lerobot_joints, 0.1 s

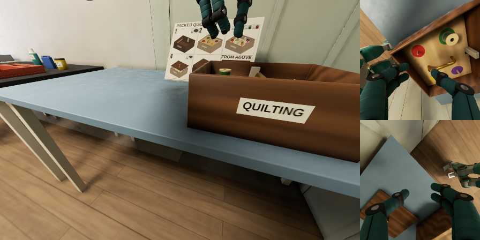R joints 119 77 -82 94 -74 93 62, 527 -277 194, -1 -1 -100, -95 32 1, 44, tips 0 -31 146, 12 30 147, -12 30 147. L joints 85 72 -33 115 -74 100 56, 434 187 190, -5 -26 -96, 99 -16 0, 44, tips 0 31 146, 12 -30 147, -12 -30 147. Torso joints 408. Base. Head 43 32. Camera 165 61 159, 62 58 -52, 68 -73 0
{"right_j1.pos": 119.3, "right_j2.pos": 77.1, "right_j3.pos": -82.5, "right_j4.pos": 94.1, "right_j5.pos": -73.6, "right_j6.pos": 93.1, "right_j7.pos": 62.1, "right_grip.pos": 35, "right_thumb_x.pos": 0.0, "right_thumb_y.pos": -31.0, "right_thumb_z.pos": 145.5, "right_index_x.pos": 11.5, "right_index_y.pos": 29.7, "right_index_z.pos": 146.7, "right_middle_x.pos": -11.5, "right_middle_y.pos": 29.9, "right_middle_z.pos": 146.7, "left_j1.pos": 84.7, "left_j2.pos": 71.6, "left_j3.pos": -33.4, "left_j4.pos": 114.8, "left_j5.pos": -73.6, "left_j6.pos": 100.2, "left_j7.pos": 56.2, "left_grip.pos": 35, "left_thumb_x.pos": 0.0, "left_thumb_y.pos": 31.0, "left_thumb_z.pos": 145.9, "left_index_x.pos": 11.5, "left_index_y.pos": -30.1, "left_index_z.pos": 146.6, "left_middle_x.pos": -11.5, "left_middle_y.pos": -30.2, "left_middle_z.pos": 146.7, "t1.pos": 408.3, "forward.pos": 0.0, "left.pos": 0.0, "turn_left.pos": 0.0, "pan.pos": 43.1, "tilt.pos": 31.5}

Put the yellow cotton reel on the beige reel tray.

{"right_j1.pos": 119.4, "right_j2.pos": 77.1, "right_j3.pos": -82.5, "right_j4.pos": 94.3, "right_j5.pos": -73.7, "right_j6.pos": 93.1, "right_j7.pos": 62.3, "right_grip.pos": 35, "right_thumb_x.pos": 0.0, "right_thumb_y.pos": -31.2, "right_thumb_z.pos": 145.5, "right_index_x.pos": 11.5, "right_index_y.pos": 29.3, "right_index_z.pos": 146.8, "right_middle_x.pos": -11.5, "right_middle_y.pos": 30.0, "right_middle_z.pos": 147.0, "left_j1.pos": 84.6, "left_j2.pos": 71.7, "left_j3.pos": -33.4, "left_j4.pos": 114.7, "left_j5.pos": -73.5, "left_j6.pos": 100.3, "left_j7.pos": 56.0, "left_grip.pos": 35, "left_thumb_x.pos": 0.0, "left_thumb_y.pos": 31.0, "left_thumb_z.pos": 145.7, "left_index_x.pos": 11.5, "left_index_y.pos": -29.7, "left_index_z.pos": 146.5, "left_middle_x.pos": -11.5, "left_middle_y.pos": -30.3, "left_middle_z.pos": 146.8, "t1.pos": 408.3, "forward.pos": 23.7, "left.pos": -1.1, "turn_left.pos": 7.3, "pan.pos": 43.1, "tilt.pos": 31.5}
